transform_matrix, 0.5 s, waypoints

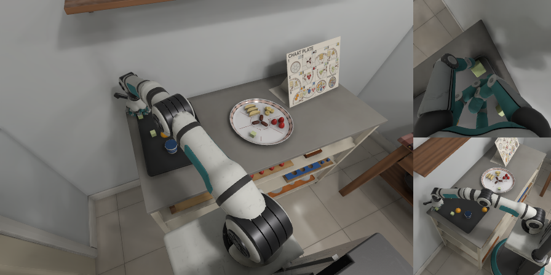R 852 153 883, 27 0 -96, 1 -100 1, 32, tips 0 -35 147, -20 7 92, 10 15 147, -10 15 147, 13 4 120. Base. Camera 12 156 1639, 55 -26 -79, -43 -90 0
matrix: 0.962 0.012 0.273 0.852 0.013 -1.000 -0.002 0.153 0.273 0.005 -0.962 0.883; gripper: 0.032; thumb: 0.000 -0.035 0.147; index: -0.020 0.007 0.092; middle: 0.010 0.015 0.147; ring: -0.010 0.015 0.147; little: 0.013 0.004 0.120
base: 0.000 0.000 0.000

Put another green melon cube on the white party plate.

matrix: 0.962 0.012 0.273 0.852 0.013 -1.000 -0.002 0.153 0.273 0.005 -0.962 0.866; index: -0.020 0.007 0.093; middle: 0.011 0.016 0.148; little: 0.016 0.005 0.117
